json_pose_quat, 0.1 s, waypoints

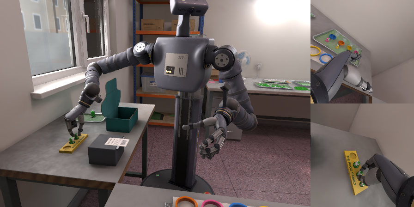R 505 -323 38, 2 4 -100, 95 -32 0, 3, tips 15 35 124, 15 61 126, 7 45 62, -10 42 56, -22 41 51. L 530 256 191, 68 -68 -25, -68 -72 11, 96, tips 15 12 123, 21 -106 124, 4 -106 125, -13 -107 122, -28 -104 102. Base. Camera 1069 425 467, -83 -47 -30, -50 87 2
{"right": {"position": [0.505, -0.323, 0.038], "rotation": [0.013, -0.811, -0.584, -0.019], "gripper": 0.003, "thumb": [0.015, 0.035, 0.124], "index": [0.015, 0.061, 0.126], "middle": [0.007, 0.045, 0.062], "ring": [-0.010, 0.042, 0.056], "little": [-0.022, 0.041, 0.051]}, "left": {"position": [0.530, 0.256, 0.191], "rotation": [0.266, 0.747, -0.260, 0.551], "gripper": 0.096, "thumb": [0.015, 0.012, 0.123], "index": [0.021, -0.106, 0.124], "middle": [0.004, -0.106, 0.125], "ring": [-0.013, -0.107, 0.122], "little": [-0.028, -0.104, 0.102]}, "base": [0.000, 0.000, 0.000]}

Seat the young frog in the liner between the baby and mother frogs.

{"right": {"position": [0.504, -0.325, 0.030], "rotation": [0.061, -0.807, -0.582, -0.086], "gripper": 0.000, "thumb": [0.017, 0.050, 0.120], "index": [0.018, 0.046, 0.121], "middle": [0.007, 0.045, 0.063], "ring": [-0.010, 0.042, 0.057], "little": [-0.021, 0.040, 0.052]}}
